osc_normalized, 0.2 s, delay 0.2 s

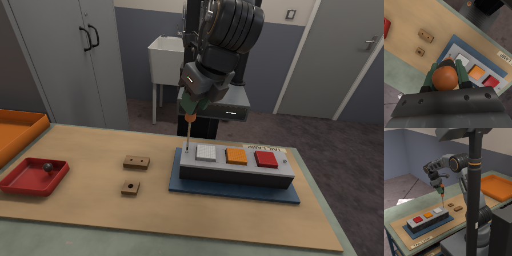R 480 -31 246, -28 -26 -92, -70 72 1, 33. Base. Camera 880 -28 461, -81 0 -58, -7 99 8

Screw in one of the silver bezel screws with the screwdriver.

[-0.021, 0.006, 0.002, -0.002, -0.001, 0.603, 1.00, 0.000, 0.000, 0.000]
